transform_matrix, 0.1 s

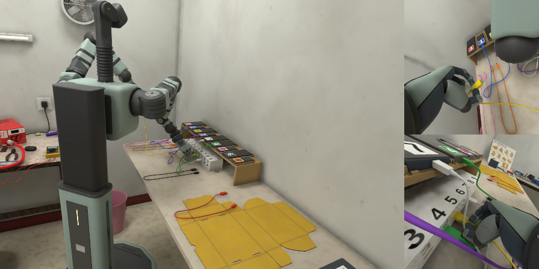R 417 -275 19, 31 -35 -88, -74 -67 1, 0, tips 14 31 90, 16 46 91, 5 36 59, -8 34 52. L 450 17 201, -5 -12 -99, -94 34 1, 2, tips 17 -28 90, 19 -48 92, 5 -38 53, -9 -36 47. Base. Camera -886 -720 647, 90 27 -33, 31 -95 8
right matrix: 0.598 -0.738 0.312 0.417 -0.650 -0.675 -0.350 -0.275 0.469 0.007 -0.883 0.019; gripper: 0.000; thumb: 0.014 0.031 0.090; index: 0.016 0.046 0.091; middle: 0.005 0.036 0.059; ring: -0.008 0.034 0.052
left matrix: -0.341 -0.939 -0.050 0.450 -0.932 0.345 -0.115 0.017 0.125 0.007 -0.992 0.201; gripper: 0.002; thumb: 0.017 -0.028 0.090; index: 0.019 -0.048 0.092; middle: 0.005 -0.038 0.053; ring: -0.009 -0.036 0.047
base: 0.000 0.000 0.000

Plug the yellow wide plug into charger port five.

right matrix: 0.607 -0.731 0.312 0.415 -0.644 -0.682 -0.345 -0.273 0.465 0.008 -0.885 0.019; gripper: 0.001; index: 0.016 0.045 0.090; middle: 0.005 0.036 0.060; ring: -0.008 0.034 0.053
left matrix: -0.341 -0.939 -0.049 0.449 -0.932 0.345 -0.116 0.018 0.125 0.006 -0.992 0.201; gripper: 0.000; thumb: 0.019 -0.038 0.085; index: 0.018 -0.038 0.085
